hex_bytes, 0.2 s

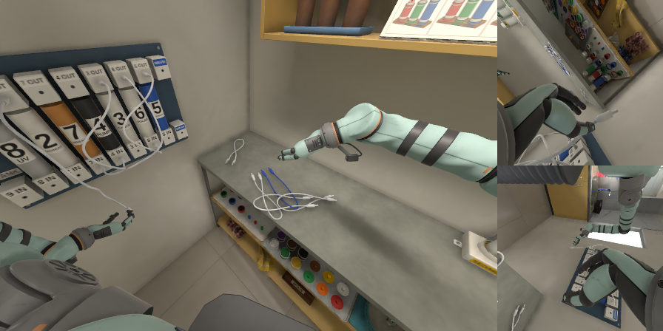R 115 308 398, -39 66 64, -85 0 -53, 27, tips 13 12 104, 13 67 105, 5 37 62. L -462 530 331, -25 31 92, -96 -18 -20, 25, tips 13 -20 105, 18 -58 105, 3 -58 105. Base. Head 20 40. Camera 1502, -1 66 75, 100 1 0

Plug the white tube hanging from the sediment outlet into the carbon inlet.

800800800800800800A8D8008008008008008008008008007FA8038A9800800800AFC800800800800800800800800800800800800800800
